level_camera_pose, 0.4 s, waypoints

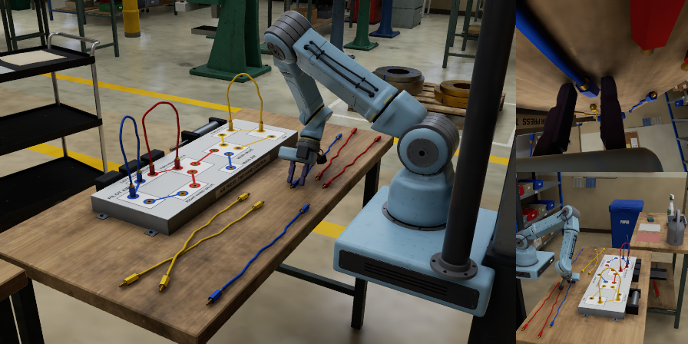R 125 669 1405, -23 84 -48, 90 0 -43, 26. Base. Camera 685, 0 42 91, 100 -1 0
R531667601477584452590500457026 B500500500

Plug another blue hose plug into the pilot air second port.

R531668601478585453590499457000
